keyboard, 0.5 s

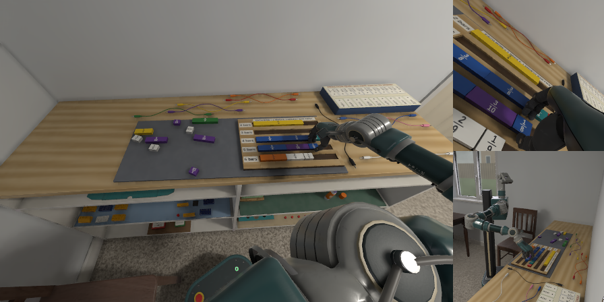R 348 504 423, -1 100 5, -5 -5 100, 29, tips 15 25 124, 24 69 125, 7 69 126, -10 42 56, -22 42 51. Base. Head -32 52. Camera 543, 0 79 61, 100 0 0

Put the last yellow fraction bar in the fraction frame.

> r13 s1 z3 thumb -1 0 0 middle 0 1 -1 ring 0 -1 8 little 0 -1 4
